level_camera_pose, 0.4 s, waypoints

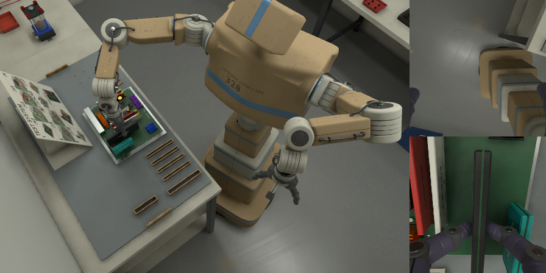R -370 1295 713, 1 100 -4, 59 -4 -80, 10, tips 0 -13 145, 0 14 146. L 221 1028 354, 0 100 0, -83 0 55, 126, tips 0 75 146, 0 -74 147. Base. Camera 1388, 0 88 47, 100 0 0
R407824428501600496559496420010t500500500i500500500 L555757338500600500417500555126t500500500i500500500 B500500500

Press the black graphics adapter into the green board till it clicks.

R407823428501600496559497420020t500495501i500504500
